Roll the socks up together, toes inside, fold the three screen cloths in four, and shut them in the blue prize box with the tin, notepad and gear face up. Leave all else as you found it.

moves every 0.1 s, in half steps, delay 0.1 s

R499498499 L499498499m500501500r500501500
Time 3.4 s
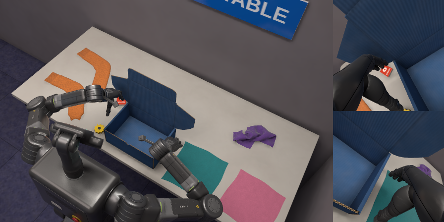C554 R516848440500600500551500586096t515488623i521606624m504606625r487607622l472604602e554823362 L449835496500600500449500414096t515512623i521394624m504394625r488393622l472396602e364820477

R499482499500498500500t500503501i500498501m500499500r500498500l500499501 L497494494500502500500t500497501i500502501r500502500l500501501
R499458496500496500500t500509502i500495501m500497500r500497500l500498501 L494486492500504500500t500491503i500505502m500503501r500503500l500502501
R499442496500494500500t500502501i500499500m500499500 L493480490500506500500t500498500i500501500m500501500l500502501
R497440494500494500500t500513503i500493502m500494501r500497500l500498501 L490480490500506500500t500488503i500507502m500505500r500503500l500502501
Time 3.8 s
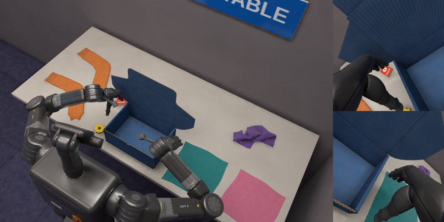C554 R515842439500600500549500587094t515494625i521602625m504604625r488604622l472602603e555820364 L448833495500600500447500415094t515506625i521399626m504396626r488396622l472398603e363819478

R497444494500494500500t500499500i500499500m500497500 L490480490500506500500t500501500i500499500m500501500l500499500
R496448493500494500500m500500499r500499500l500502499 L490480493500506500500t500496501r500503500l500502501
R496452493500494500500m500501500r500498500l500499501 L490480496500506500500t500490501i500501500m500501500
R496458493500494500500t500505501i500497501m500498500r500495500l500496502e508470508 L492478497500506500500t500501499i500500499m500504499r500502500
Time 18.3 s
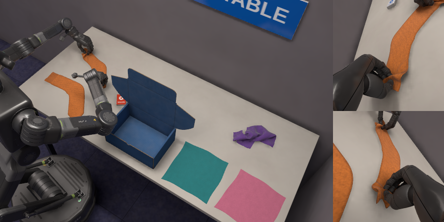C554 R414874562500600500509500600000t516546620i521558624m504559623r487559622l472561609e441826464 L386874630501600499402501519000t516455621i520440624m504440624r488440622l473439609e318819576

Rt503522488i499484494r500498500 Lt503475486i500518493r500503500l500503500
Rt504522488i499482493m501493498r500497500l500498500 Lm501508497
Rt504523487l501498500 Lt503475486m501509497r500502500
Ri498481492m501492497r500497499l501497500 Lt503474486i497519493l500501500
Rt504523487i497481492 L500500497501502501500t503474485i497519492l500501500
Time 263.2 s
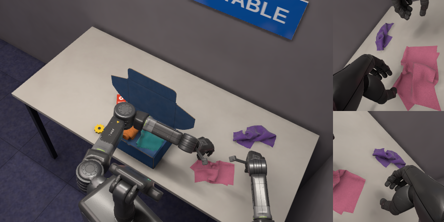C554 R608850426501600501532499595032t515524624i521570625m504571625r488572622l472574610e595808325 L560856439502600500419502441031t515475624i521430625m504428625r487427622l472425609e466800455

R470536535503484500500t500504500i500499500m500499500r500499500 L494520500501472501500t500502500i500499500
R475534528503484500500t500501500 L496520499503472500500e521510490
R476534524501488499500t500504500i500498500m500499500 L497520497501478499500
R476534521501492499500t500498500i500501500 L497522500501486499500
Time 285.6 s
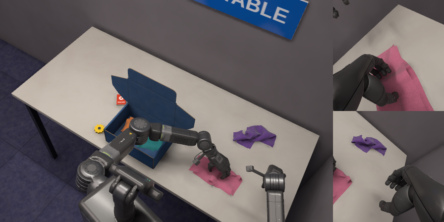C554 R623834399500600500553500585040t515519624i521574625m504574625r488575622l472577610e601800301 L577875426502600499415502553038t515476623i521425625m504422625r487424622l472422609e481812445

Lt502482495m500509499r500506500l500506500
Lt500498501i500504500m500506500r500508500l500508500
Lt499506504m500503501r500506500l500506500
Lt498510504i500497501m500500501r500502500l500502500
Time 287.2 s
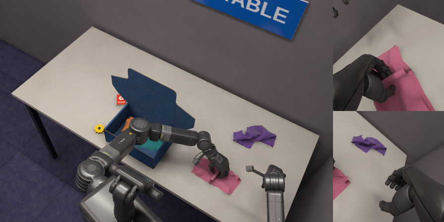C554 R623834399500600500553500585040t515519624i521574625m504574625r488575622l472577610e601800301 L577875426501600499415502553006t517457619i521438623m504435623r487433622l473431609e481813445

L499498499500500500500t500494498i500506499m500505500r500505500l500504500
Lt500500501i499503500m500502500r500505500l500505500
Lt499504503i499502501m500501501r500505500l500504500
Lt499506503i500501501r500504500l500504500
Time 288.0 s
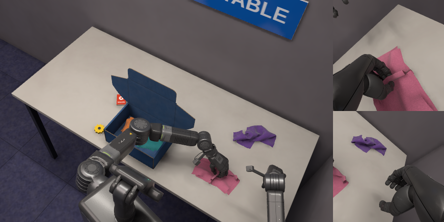C554 R623834399500600500553500585040t515519624i521574625m504574625r488575622l472577610e601800301 L578875426502600499415502553006t516462622i521441624m504440624r487443622l472441609e482812445

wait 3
Lt500504501
hold
hold
Lt500504501r500499500l500499500
Lt500502502i500500501m500502501r500498500l500498500
Lt500498500i500501500m500501500r501500500l500500499
Lt501485494i500508497m500504498r500502500l500502500
Lt503473487i500515494m500508496r500503500l500503500
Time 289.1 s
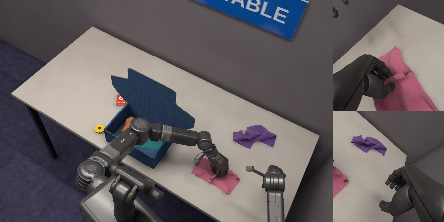C554 R623834399500600500553500585040t515519624i521574625m504574625r488575622l472577610e601800301 L578874426501600499415502553007t516462623i521440625m504441625r488442622l472440609e482812445

Lt502480491i500511496m500506498
Lt503480490i499512496m500506498
Lt503475486i499516494m500506497
Lt504473485i499517493m500506497r500501500l500501500
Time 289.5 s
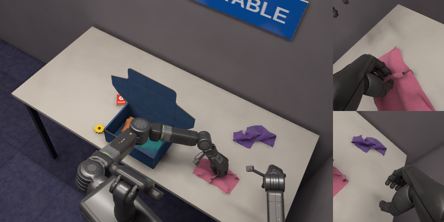C554 R623834399500600500553500585040t515519624i521574625m504574625r488575622l472577610e601800301 L577875426501600499415502553000t516455621i521442624m504445623r487445622l472443609e482812445

Lm501506497
Lt504473485i498518493m501507498r500502500l500501500
Lm501507497l500501500
Li499519492
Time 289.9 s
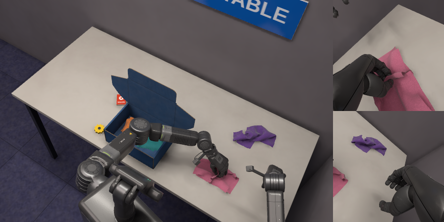C554 R623834399500600500553500585040t515519624i521574625m504574625r488575622l472577610e601800301 L577875426502600499415502553000t516454621i520441625m504446624r487446622l472444609e482812445

Lt504473485i500520492m500508497r500501500l500501500
Lt504473484
Ll500501500
Lt504472484i500521491r500501500
Ll500501500
L496500501m501508496
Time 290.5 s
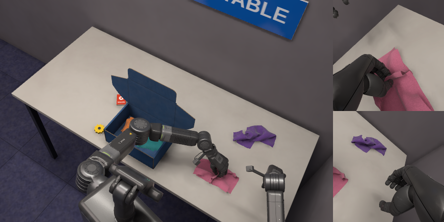C554 R623834399500600500553500585040t515519624i521574625m504574625r488575622l472577610e601800301 L578875425502600499415502553000t514454621i517441625m503447624r487448622l472445609e482812445

L496494501
L497486500
L497480500
L497478500
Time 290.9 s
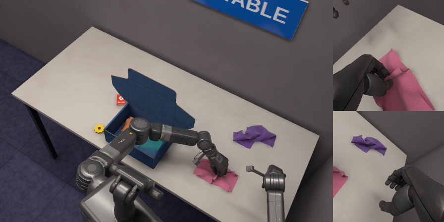C554 R623834399500600500553500585040t515519624i521574625m504574625r488575622l472577610e601800301 L577873425501600499415502553000t515454621i517441625m503446624r487448622l472446609e481811445

L497480500
L497480500
L499480501
L499484501
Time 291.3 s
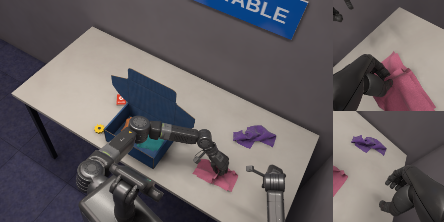C554 R623834399500600500553500585040t515519624i521574625m504574625r488575622l472577610e601800301 L577870426501600499415502553000t515454621i517441625m503446624r487448622l472446609e481810446

L497490500
hold
hold
L497482500
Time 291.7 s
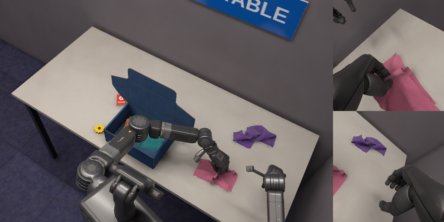C554 R623834399500600500553500585040t515519624i521574625m504574625r488575622l472577610e601800301 L577868426501600499415502553000t515454621i517441625m503446624r487448622l472446609e481809446

L497466500
L496458499501500499500
L494460497e497474508
L493460499501500499500
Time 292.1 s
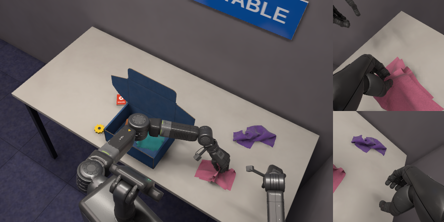C554 R623834399500600500553500585040t515519624i521574625m504574625r488575622l472577610e601800301 L577862425502600499415502553000t515454621i517441625m503446624r487448622l472446609e480805448

L492460500
L486460500500500497500
L480458500500500494500
L472458503500500494500
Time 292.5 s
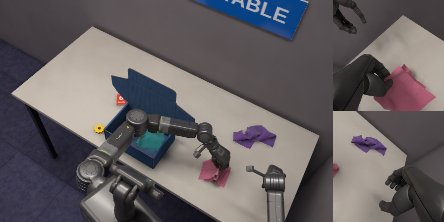C554 R623834399500600500553500585040t515519624i521574625m504574625r488575622l472577610e601800301 L575854425503600500415503553000t515454621i517441625m503446624r487448622l472446609e477801450

L463458506500500494500
L459462507500500494500
L459468510500500494500
L459474510499500493500
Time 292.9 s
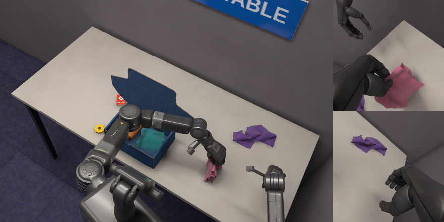C554 R623834399500600500553500585040t515519624i521574625m504574625r488575622l472577610e601800301 L569847427508600500415506553000t515454621i517441625m503446624r487448622l472446609e468799454

L459478513497500494500e453492516
L455480514497500494500e452494514
L455480517497500494500r500501500e448496513
L452484517496500493500e443502511
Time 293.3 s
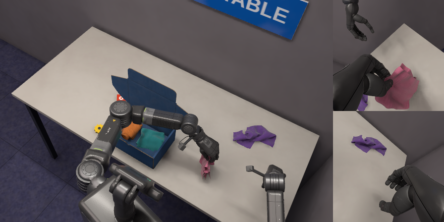C554 R623834399500600500553500585040t515519624i521574625m504574625r488575622l472577610e601800301 L560842429512599499416511553000t515454621i517441625m503446624r487448622l472446609e457797458

L451486518496500493500
L448490521497500494500
L451492521497500494500
L466494514
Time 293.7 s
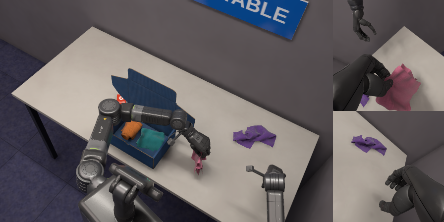C554 R623834399500600500553500585040t515519624i521574625m504574625r488575622l472577610e601800301 L550840433517599497416516552000t515454621i517441625m503446624r487449622l472446609e445798459

hold
L497498500500500500500
hold
hold
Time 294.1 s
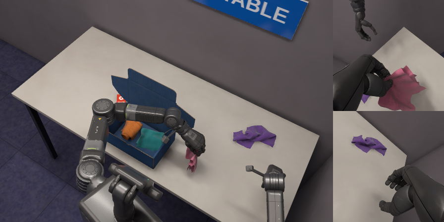C554 R623834399500600500553500585040t515519624i521574625m504574625r488575622l472577610e601800301 L548840435518598496416517552000t515454621i517441625m503446624r487449622l472446609e443799459

L499498499
hold
hold
hold
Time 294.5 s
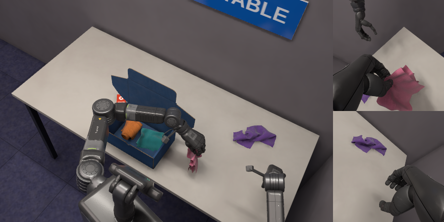C554 R623834399500600500553500585040t515519624i521574625m504574625r488575622l472577610e601800301 L548840435518598496416517552000t515454621i517441625m503446624r487449622l472446609e443799459

hold
hold
hold
hold
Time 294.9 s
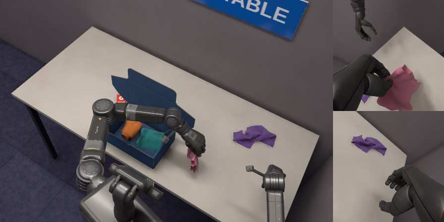C554 R623834399500600500553500585040t515519624i521574625m504574625r488575622l472577610e601800301 L548840435518598496416517552000t515454621i517441625m503446624r487449622l472446609e443799459

hold
hold
hold
hold
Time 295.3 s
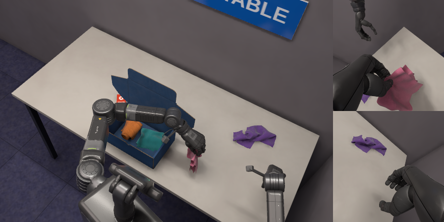C554 R623834399500600500553500585040t515519624i521574625m504574625r488575622l472577610e601800301 L548840435518598496416517552000t515454621i517441625m503446624r487449622l472446609e443799459

hold
hold
hold
hold
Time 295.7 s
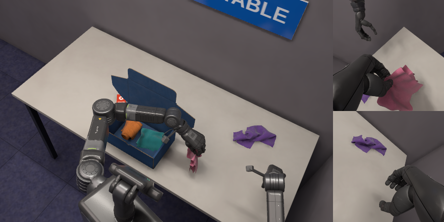C554 R623834399500600500553500585040t515519624i521574625m504574625r488575622l472577610e601800301 L548840435518598496416517552000t515454621i517441625m503446624r487449622l472446609e443799459

L482502510496500493500
L465508518493500487500
L456510524492500486500
L456510521492500486500
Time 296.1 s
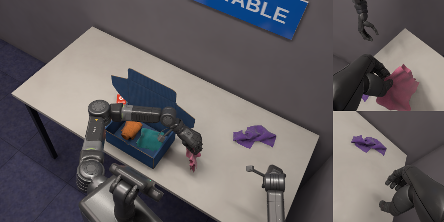C554 R623834399500600500553500585040t515519624i521574625m504574625r488575622l472577610e601800301 L543841438525597493418525551000t515454621i517441625m503446624r487449622l472446609e435802458

L459508521492500486500
L460508523490500484500
L462506521490500484500
L462506521492500486500e453512487
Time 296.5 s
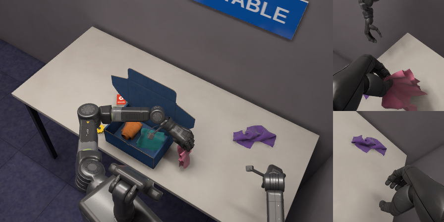C554 R623834399500600500553500585040t515519624i521574625m504574625r488575622l472577610e601800301 L535843442535593486421537549000t515454621i517441625m503446624r487449622l472446609e424806456

L465502518e466500492
L467502518
L469500517t505472483
L469500517
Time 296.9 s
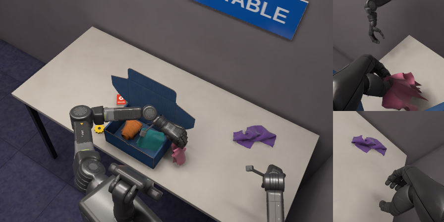C554 R623834399500600500553500585040t515519624i521574625m504574625r488575622l472577610e601800301 L528844446538591485422540548000t515454621i517441625m504446624r487449622l472446609e417806454

L469498517
L469500517
L472500517
L472500517
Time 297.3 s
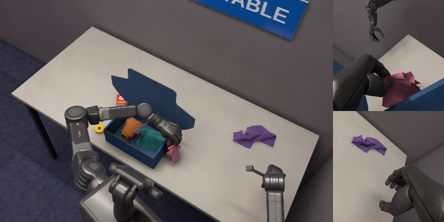C554 R623834399500600500553500585040t515519624i521574625m504574625r488575622l472577610e601800301 L522844450538591485422541548000t515454621i517441625m504446624r487449622l472446609e412805453

L470500516
L472498514
L472498514
L473500516
